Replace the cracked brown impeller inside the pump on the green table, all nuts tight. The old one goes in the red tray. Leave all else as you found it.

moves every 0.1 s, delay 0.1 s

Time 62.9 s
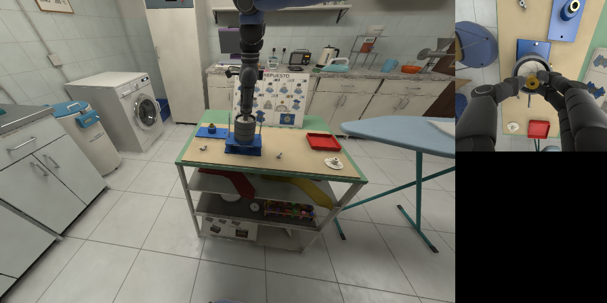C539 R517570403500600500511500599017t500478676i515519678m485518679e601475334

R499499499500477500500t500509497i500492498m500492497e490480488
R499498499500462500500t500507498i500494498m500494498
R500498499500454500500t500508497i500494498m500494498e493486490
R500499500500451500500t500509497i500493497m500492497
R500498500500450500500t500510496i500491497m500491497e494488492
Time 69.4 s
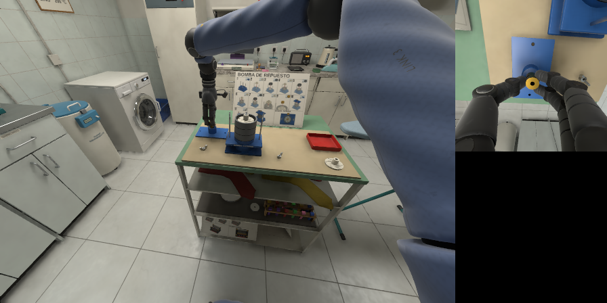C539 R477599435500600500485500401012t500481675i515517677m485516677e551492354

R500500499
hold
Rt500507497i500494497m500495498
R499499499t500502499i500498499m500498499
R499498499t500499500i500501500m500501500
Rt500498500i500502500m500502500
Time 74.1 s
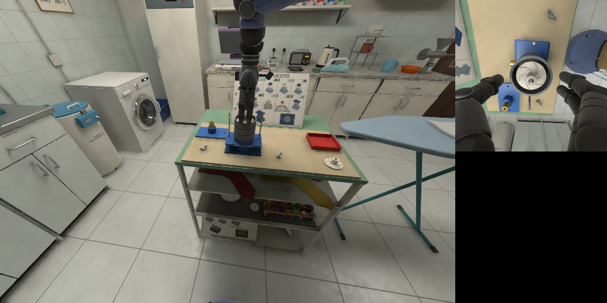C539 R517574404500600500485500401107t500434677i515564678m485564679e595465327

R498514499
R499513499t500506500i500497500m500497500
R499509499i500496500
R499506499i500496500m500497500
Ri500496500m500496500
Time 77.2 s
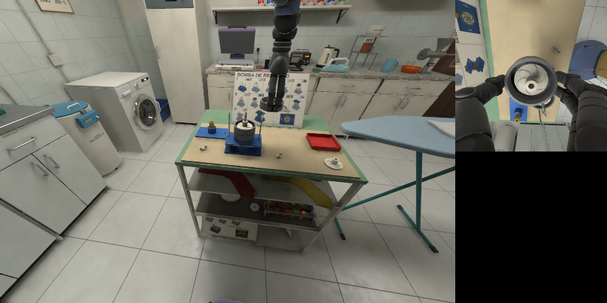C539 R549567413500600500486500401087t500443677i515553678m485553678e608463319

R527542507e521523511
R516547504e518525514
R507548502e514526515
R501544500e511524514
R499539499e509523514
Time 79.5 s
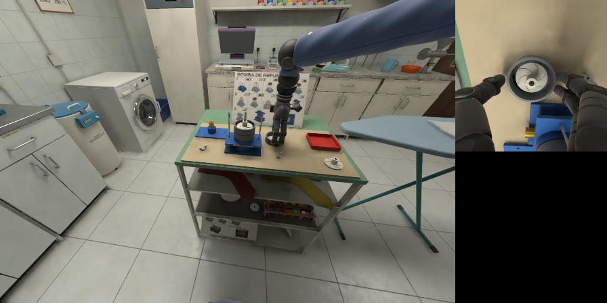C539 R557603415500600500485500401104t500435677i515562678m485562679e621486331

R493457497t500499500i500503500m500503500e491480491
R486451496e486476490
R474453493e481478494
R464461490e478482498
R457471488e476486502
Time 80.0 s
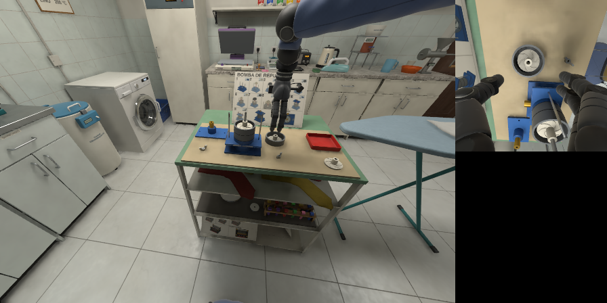C539 R548583412500600500485500401107t500434677i515564678m485564679e614474326

R455480487e476490505
R458485488e478493506
R461488489e480495506
R463490489e482497506
R464493490e482498507
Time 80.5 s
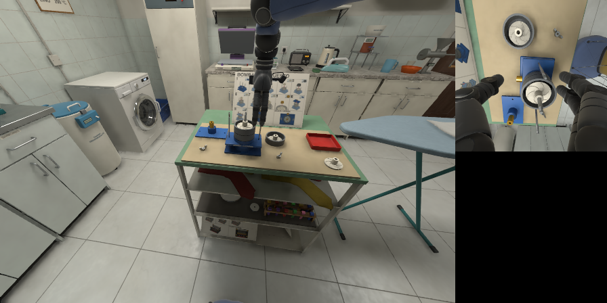C539 R526575407500600500485500401107t500434677i515564678m485564679e602469328

R470499491
R476504493
R487506496
R495506498
hold
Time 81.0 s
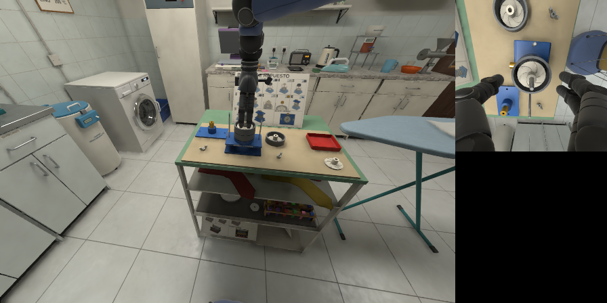C539 R517577404500600500485500401107t500434677i515564678m485564679e597469331

hold
hold
hold
R498504499
R498509498
R498513498
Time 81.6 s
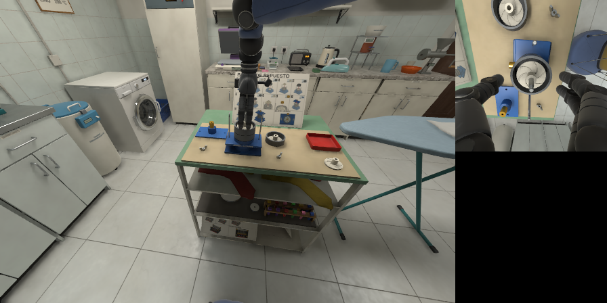C539 R516579404500600500485500401107t500434677i515564678m485564679e598471332

R499514499
R499514500
R499512499t500506500i500497500m500497500
R499509499t500507500i500496500
R499506499t500505500i500496500m500496500
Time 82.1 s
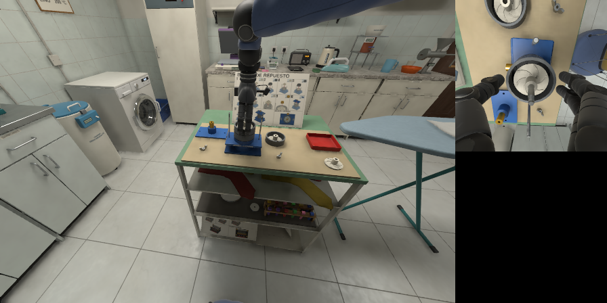C539 R516586404500600500485500401100t500439677i515562678m485562679e599475335

Ri500495500m500496500
R499500499i500495500m500496500
Rt500501500i500495500m500496500
Rt500502500i500495500m500496500
Rt500503500i500495500m500496500
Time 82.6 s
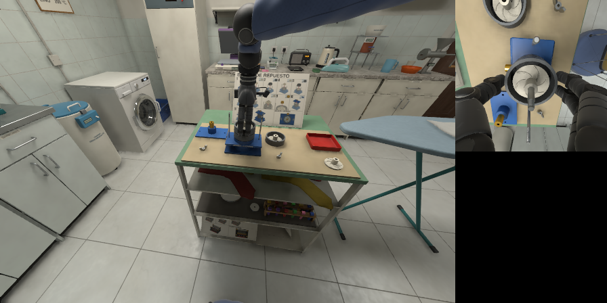C539 R516588404500600500485500401093t500441677i515555678m485557678e599475335

Rt500499500i500495500m500496500
Ri500501500m500496500
Ri500501500m500496500
Rt500501500i500499500m500500499
Rt500508500i500495500m500497500
R499497499t500514499i500490499m500492499
R499491499t500517499i500487499m500488499e499496497
R499483499e498492494
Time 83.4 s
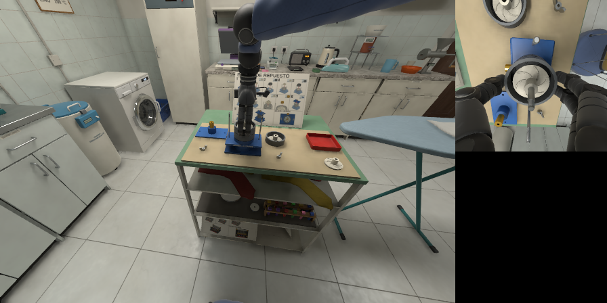C539 R516587404500600500485500401088t500442677i515553678m485553678e599474334

R498474499t500516499i500486499m500486499e497489492
R498468498e494485490
R498464499e488474482
R499463499500501500500e485472480
R498463499e488478483
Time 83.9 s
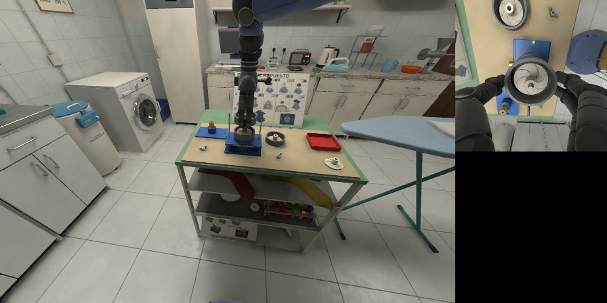C539 R516570404500600500485500401087t500442677i515553678m485552678e594463326

R500465499
R505468498
R511472496
R520482493
R528494491
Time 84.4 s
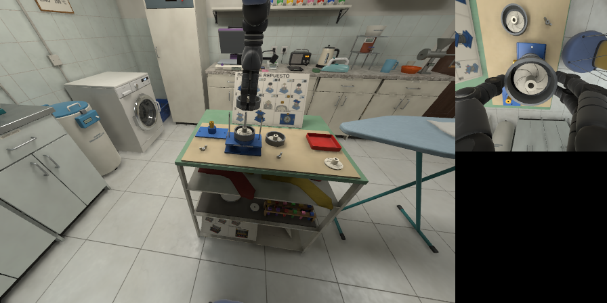C539 R520556403500600500485500401087t500442677i515553678m485552678e595456319

R535505489e528502488
R541510488e533504487
R545513486e538507486
R549514485e540510484
R551514485e540511482
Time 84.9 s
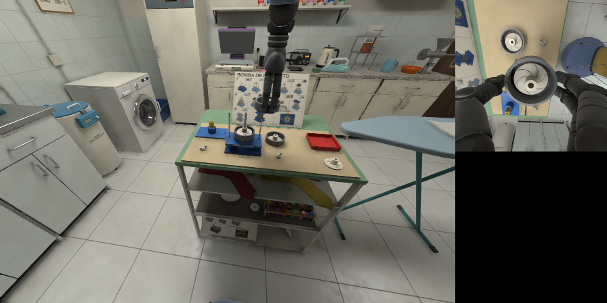C539 R541561397499600500485500401087t500442677i515553678m485552678e614459310

R550513485e538511482
R550515485e537511482
R548518485e535513483
R545525487e534517486
R539532488500500499500e533523492
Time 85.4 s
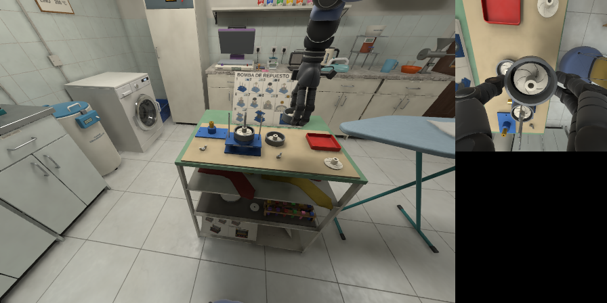C539 R568571389499600500485500401087t500442677i515553678m485552678e634466300

R528540492e530531502
R518547495e524532509
R508548497e515527514
R501543499e509522515
R498537499e506520514
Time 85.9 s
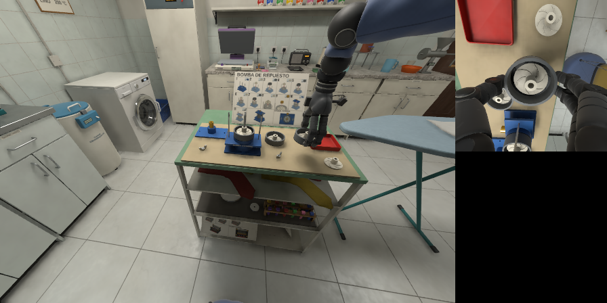C539 R579594386500600500485500401087t500442677i515553678m485552678e644479304

R499532499e505518511
R499523499e505516509
R499519498e508520509
R500512499e507517507
R499508499
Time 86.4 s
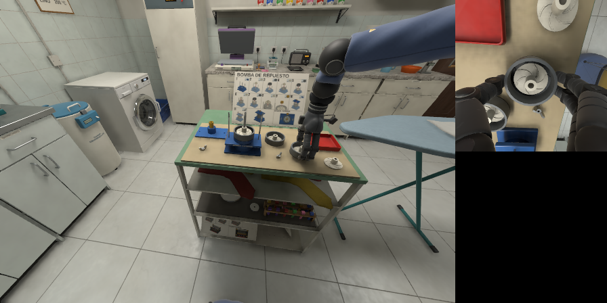C539 R579609386500600500484500401087t500442677i515553678m485552678e647487309

R499502500
R499500499
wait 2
R499499499t500508500i500493500m500494500
Rt500499500i500499500m500499500
Rt500499500i500501500m500501500
R499497499t500498500i500503500m500503500
R499491499t500497500i500504500m500504500
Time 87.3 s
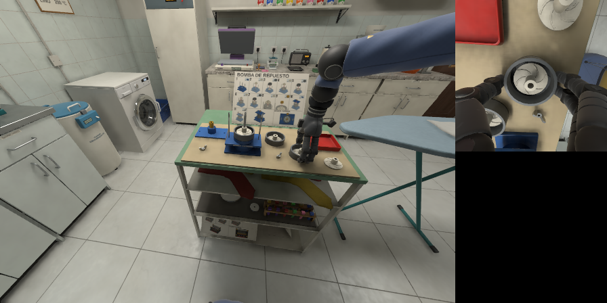C539 R579611386500600500485500401092t500440676i515554678m485554678e648488309

R499484499t500493500i500509500m500509500
R498475499
R497467499t500499500i500504500m500504500
R493459501t500499500i500503500m500503500e491481492
R486455503e485477495
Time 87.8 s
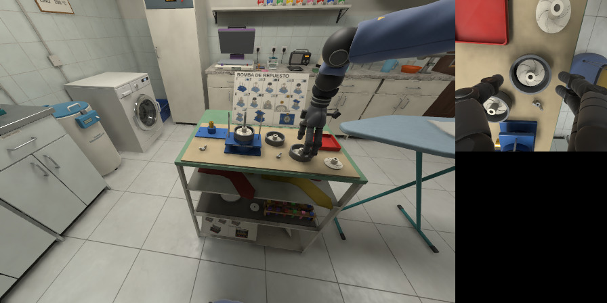C539 R577594387499600501485500401106t500434677i515563678m485563678e646482305

R474460506t500499500
R463469509
R455482512m500501500
R452491513e466492525
R449495513e465494526
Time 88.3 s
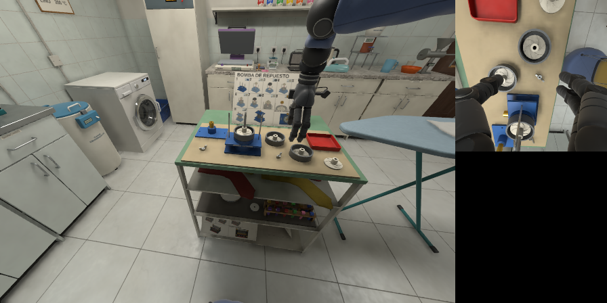C539 R559583392500600500485500401107t500434677i515564678m485564678e631473312

R448496513e465497526
R450497512e467499526
R453498512e468500524
R457497511e470501521
R460498509e472503518
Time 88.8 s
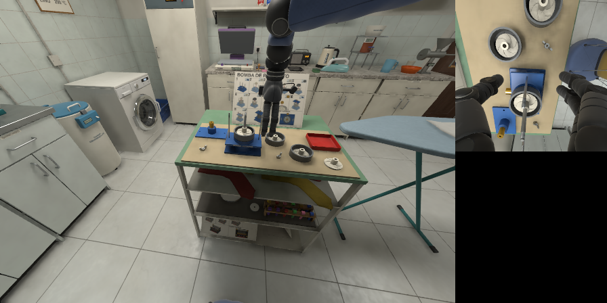C539 R534582399500600500485500401107t500434677i515564678m485564678e612471325

R462498509e474503517
R464499508e474503516
R469501507e478504514
R475504505e483505512
R486504503
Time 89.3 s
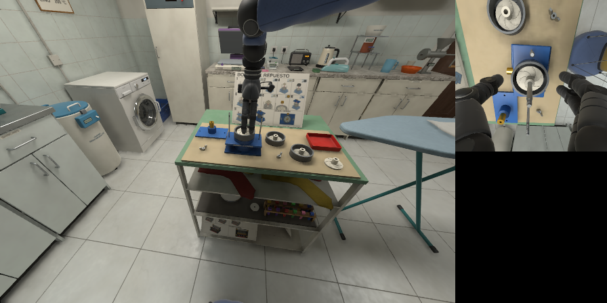C539 R518583403500600500485500401107t500434677i515564678m485564678e598471332

R495504500
R500503499
R500500499
hold
hold
R498504499
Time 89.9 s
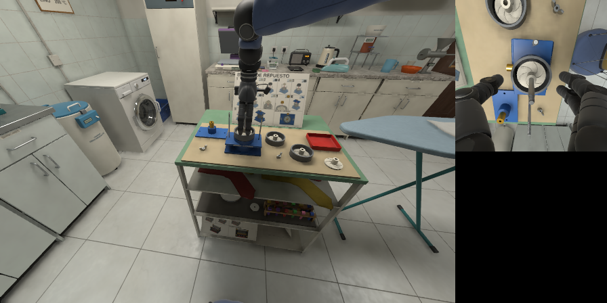C539 R517585404500600500485500401107t500434677i515564678m485564678e598472333

R498509498
R498513499
R499514500
R499514499
R499513499t500505500i500496500m500496500
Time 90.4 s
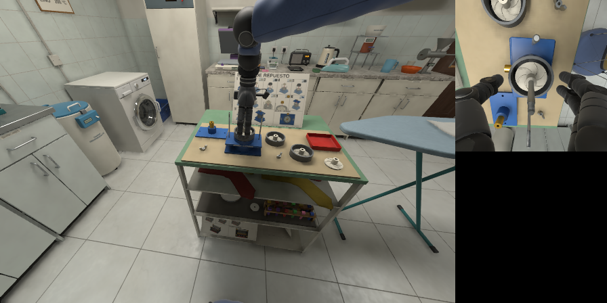C539 R516591404500600500485500401107t500434677i515564678m485564678e599476336

R499509499i500495500m500495500
R499506499t500505500m500495500
Ri500495500m500495500
R499500499t500502500i500495500m500495500
Rt500502500i500495500m500495500
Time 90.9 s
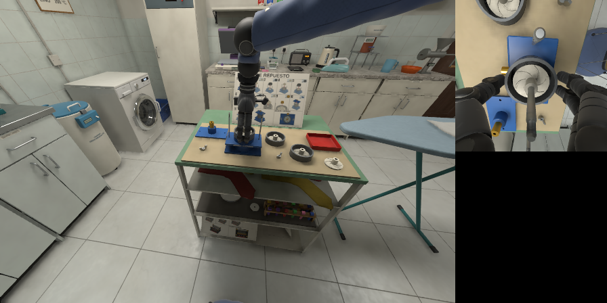C539 R516595404500600500485500401096t500439677i515558678m485558678e599478337

Rt500503500i500495500m500495500
Rt500503500i500495500m500495500
Rt500499500i500499500m500499500
Rt500505500i500496500m500496500
Rt500512500i500492500m500492500
Rt500517499i500489499m500489499
Ri500489499m500489499
R499497499t500517499i500486499m500486499
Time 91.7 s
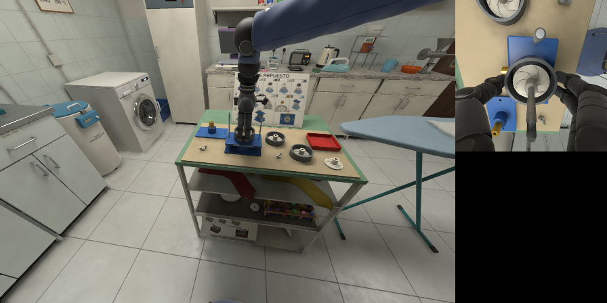C539 R516595404500600500485500401088t500443676i515553678m485553678e599478337

R499488499
R499477499
R498466498e495483489
R498458499e493479486
R498453499e492479485
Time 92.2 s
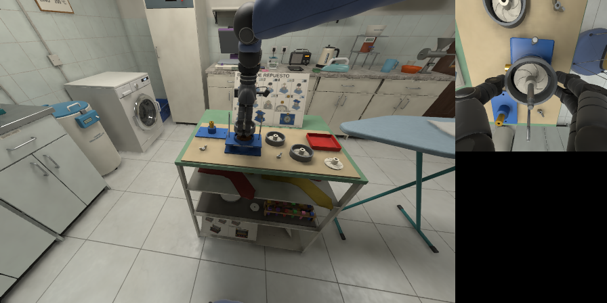C539 R516582404500600500485500401087t500443676i515553678m485553678e598471332

R499453499e490478484
R499455499e484471479
R499457499e482470478
R503463500e488479482
R509471502e496488488
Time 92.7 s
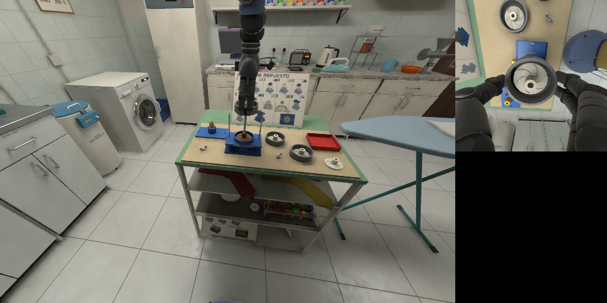C539 R517560404500600500485500401087t500443676i515553678m485553678e592457321

R519483504e504495492
R526494506e510500495
R532503507e516504498
R536508509e519507500
R540512510e521509500
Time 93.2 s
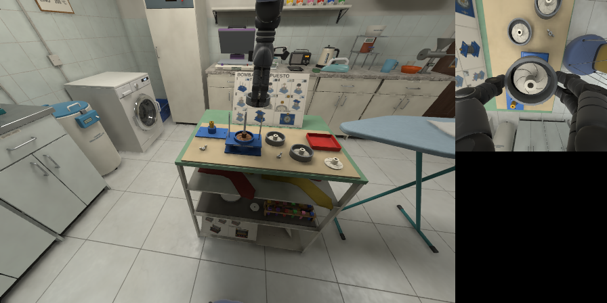C539 R534559408500600500485500401087t500443676i515553678m485553678e598457318

R545514511e523510499
R548514511e523511499
R548513511e522511499
R547513511e522513501
R547514511e524517503
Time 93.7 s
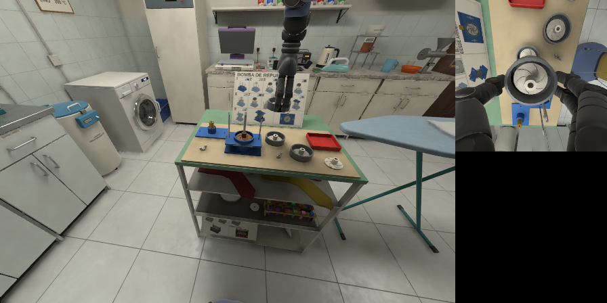C539 R557566414499600500485500401087t500443676i515553678m485553678e610462317

R546517511
R545519511
R541524510
R535532508
R525540505
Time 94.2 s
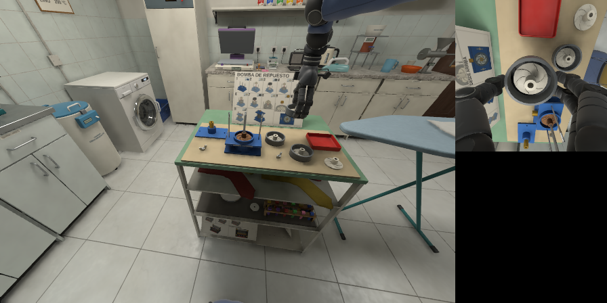C539 R582581420500600500485500401087t500443676i515553678m485553678e622471318

R514544503
R506544501
R501539500
R498531499e514529513
R499527498e516532512
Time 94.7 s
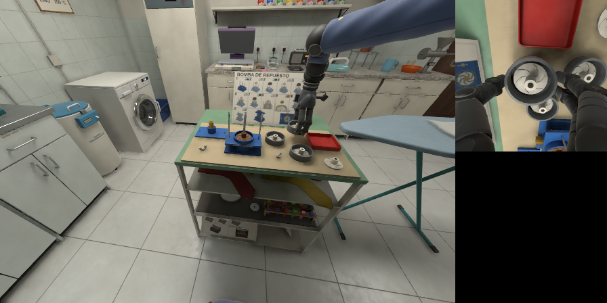C539 R584601421500600500485500401087t500443676i515553678m485553678e629484324

R500523499e511525510
R499517499
R498510499
R499506499
R499502499
